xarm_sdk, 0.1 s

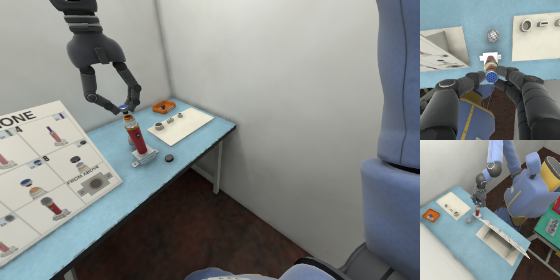R 572 176 998, 0 0 -100, 53 -85 0, 17, tips 0 -20 176, 15 20 178, -15 19 177. Base. Camera 138 -17 1194, 75 -14 -65, -18 -98 0
arm.set_servo_cartesian([572.0, 176.4, 998.3, 179.7, -0.1, 32.2])
arm.set_gripper_position(95)
arm.move_thumb(0.0, -19.8, 176.0)
arm.move_index(15.2, 19.9, 177.8)
arm.move_middle(-15.2, 19.4, 177.3)
base.move(0.0, 0.0, 0.0)

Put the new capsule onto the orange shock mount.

arm.set_servo_cartesian([571.2, 176.8, 988.4, 179.7, -0.1, 32.3])
arm.set_gripper_position(14)
arm.move_thumb(0.0, -11.5, 173.0)
arm.move_index(15.2, 12.6, 175.6)
arm.move_middle(-15.2, 13.2, 175.3)
base.move(0.0, -0.1, 0.0)
